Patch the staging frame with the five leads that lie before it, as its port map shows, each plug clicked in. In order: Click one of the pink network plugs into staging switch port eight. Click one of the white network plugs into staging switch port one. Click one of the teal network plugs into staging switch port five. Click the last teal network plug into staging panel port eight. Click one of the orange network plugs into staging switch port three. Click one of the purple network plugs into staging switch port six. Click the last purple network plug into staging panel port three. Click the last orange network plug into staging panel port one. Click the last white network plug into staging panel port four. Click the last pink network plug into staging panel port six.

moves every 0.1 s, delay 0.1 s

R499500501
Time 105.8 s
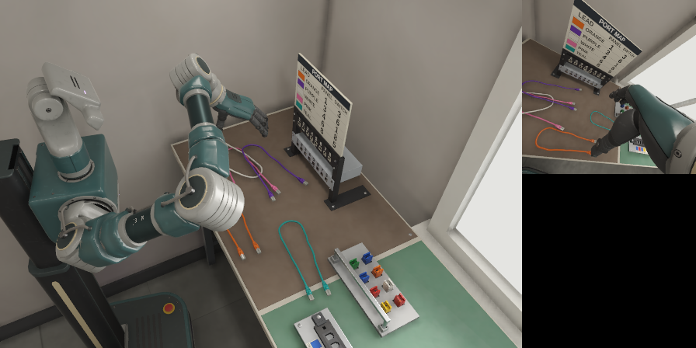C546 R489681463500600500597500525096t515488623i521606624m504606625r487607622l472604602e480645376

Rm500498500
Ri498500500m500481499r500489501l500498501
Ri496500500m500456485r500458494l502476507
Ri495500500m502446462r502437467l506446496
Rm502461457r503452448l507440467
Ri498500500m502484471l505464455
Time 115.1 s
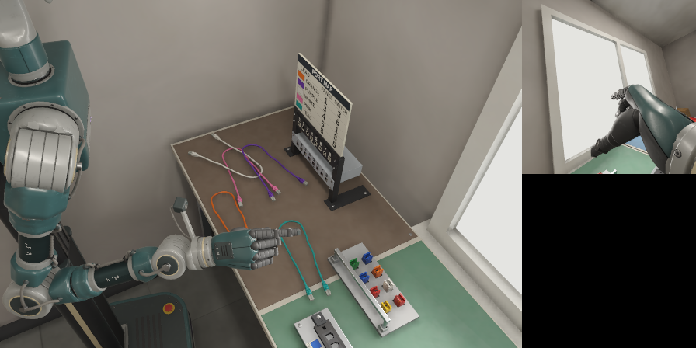C546 R510682372586534538551437442072t515488623i515606624m506543574r490540566l478539560e378705364

R468564442512519531500
R464557447509518528500
R461550453507517526500
R459544459506516524500e477483492
R458537464505515522500e480483490
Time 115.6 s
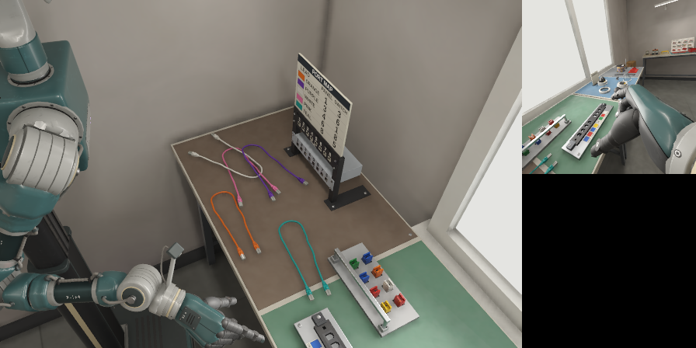C546 R493709346573565523551472419072t515488623i515606624m506543574r490540566l478539560e365697361

R459531468504514520500e483484490
R461525472504512518500
R464521476504511516500
R467517480503510514500e489488495
R470513484502509512500e491489495
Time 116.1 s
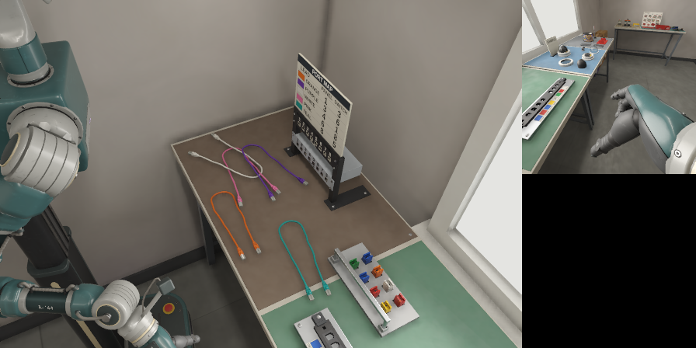C546 R470725329552584514534494406072t515488623i515606624m506543574r490540566l478539560e354687356

R475509487501508510500e492490495
R479507489501506508500e494492496
R484505492501505506500e496494496
R489504495501503505500
R494502498500502503500
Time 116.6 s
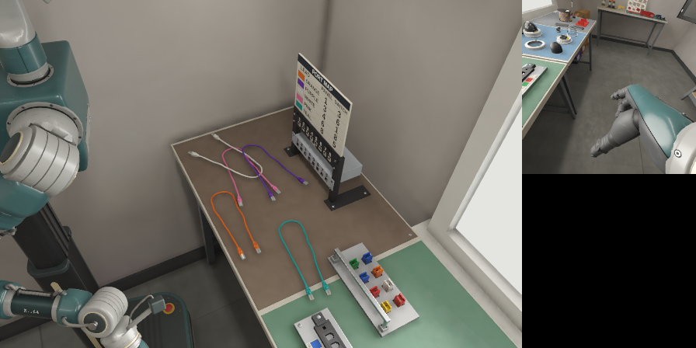C546 R460729323542590511525500403072t515488623i515606624m506543574r490540566l478539560e351684355

hold
hold
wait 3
R502499502
hold
hold
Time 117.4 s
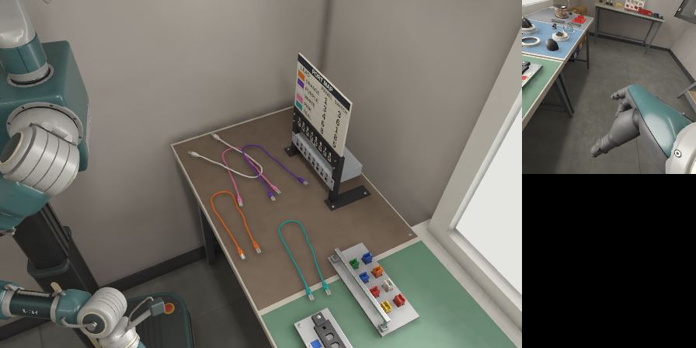C546 R459729323541591510524500403072t515488623i515606624m506543574r490540566l478539560e351683355

hold
B500500503
B501501511
B502502523
R501500502 B503503535
B504503547
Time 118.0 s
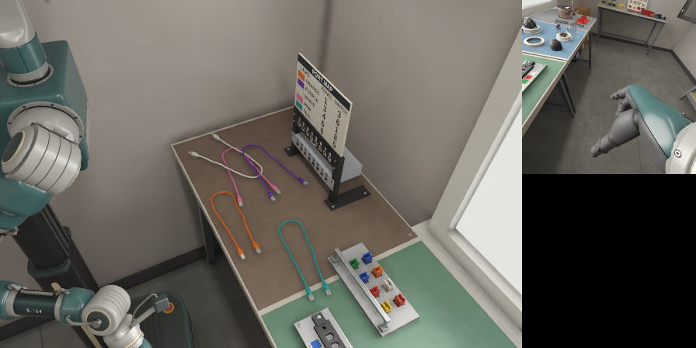C546 R462729325540591512527500404072t515488623i515606624m506543574r490540566l478539560e353684354

B505504557
B506505565
B506506572
B506506577
B506506580
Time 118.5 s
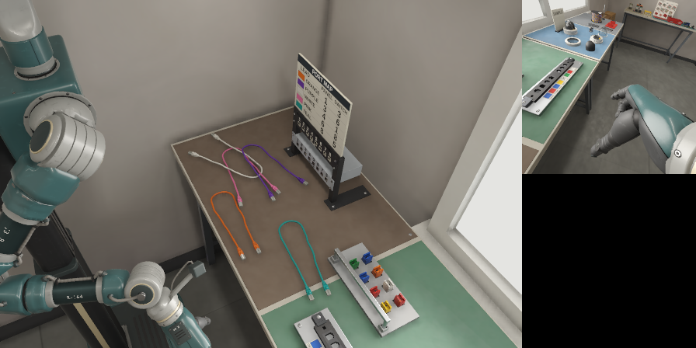C546 R482729347537591520546500411072t515488623i515606624m506543574r490540566l478539560e369684352

B506506581
B507506581
B506506578
B506505573
B505505567
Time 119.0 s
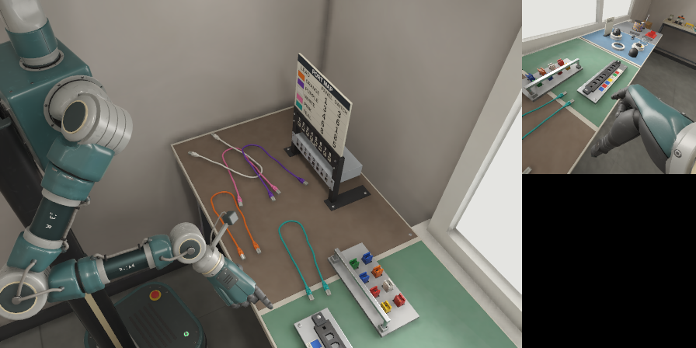C546 R501729382530591529570500428072t515488623i515606624m506543574r490540566l478539560e391684355

B505504559
B504504549
B503503538
B502502527
B502501515
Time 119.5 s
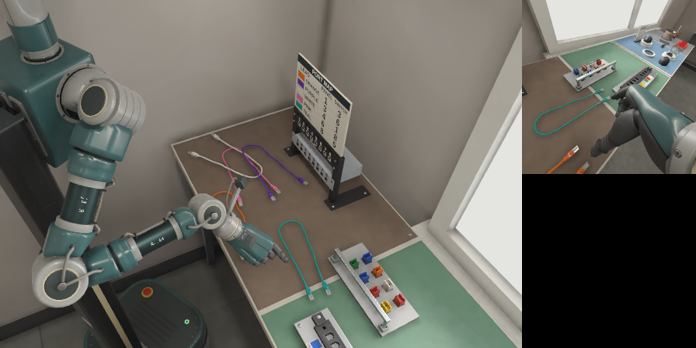C546 R508729410523591535583500445072t515488623i515606624m506543574r490540566l478539560e407684361

B501500507
B501500510
B502500522
B504500536
B506500547
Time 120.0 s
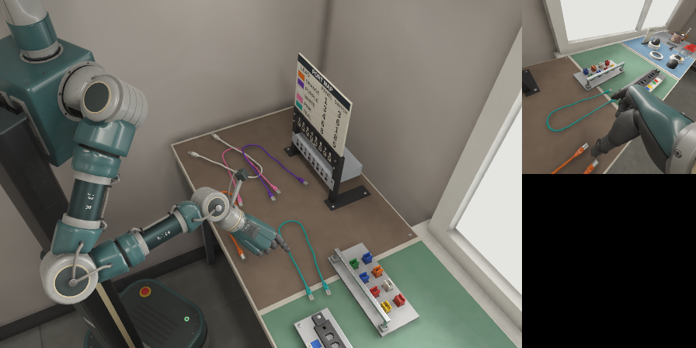C546 R509729416521591536586500448072t515488623i515606624m506543574r490540566l478539560e410684362

B507499557
B507499565
B508500572
B509500577
B509500581
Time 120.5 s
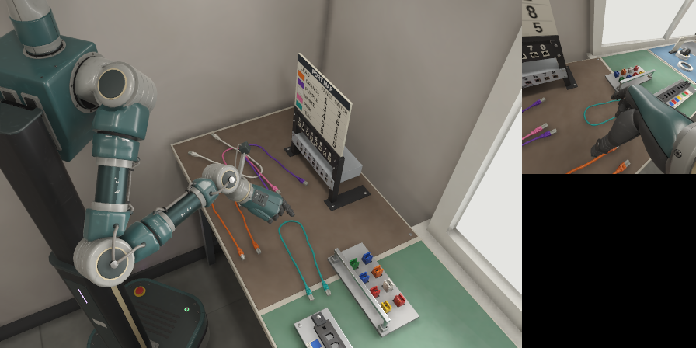C546 R512729444513591540595500467072t515488623i515606624m506543574r490540566l478539560e426684371

B509500582
B509500581
B509500578
B508500573
B507500566
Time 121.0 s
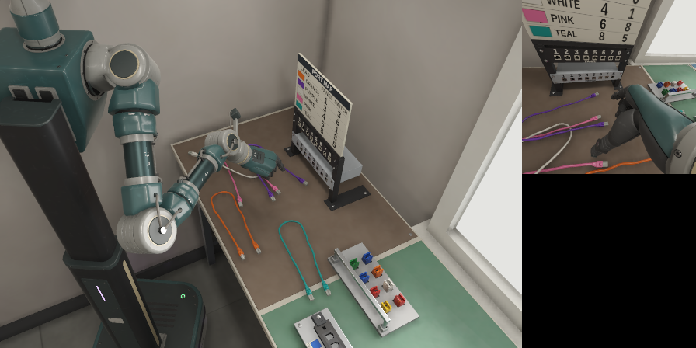C546 R504729484501591542600500496072t515488623i515606624m506543574r490540566l478539560e444684389

B506500558
B505500549
B505500539
B503500527
B502500515
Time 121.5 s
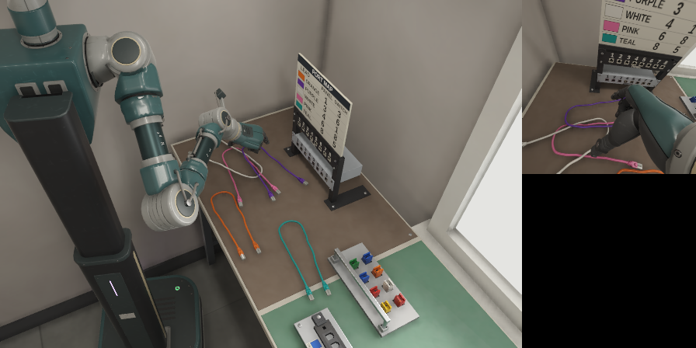C546 R493729509493591541599500516072t515488623i515606624m506543574r490540566l478539560e453684403

hold
hold
hold
hold
hold
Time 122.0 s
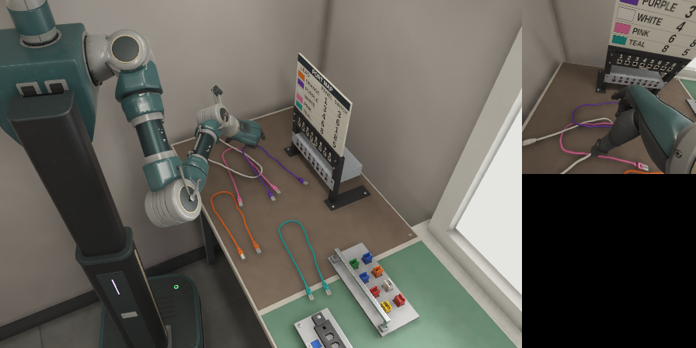C546 R491729512492591541598500519072t515488623i515606624m506543574r490540566l478539560e454684405

R500502503500501500500t500503501i500498501
R501505505499502500500t500508502i500492502
R501508508499503500500t500511501i500488501
R502510510498504499500t500512500i500489500
R503512511498505499500t500509497i500493497e507511516
